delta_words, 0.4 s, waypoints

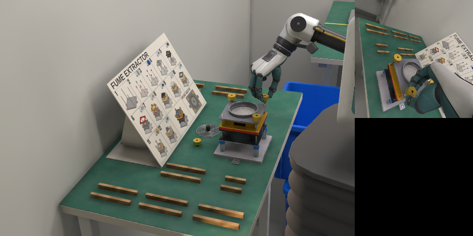R 224 726 1359, -5 100 -1, -92 -5 -40, 16, tips 15 31 124, 23 62 125, 6 62 126, -11 43 56, -22 42 51. Base. Camera 893, -3 50 86, 100 6 0

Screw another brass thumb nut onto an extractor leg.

R up 3 tipaway 0 close 14t500512497i499495499m500492497r500500500l501499500 B500500500
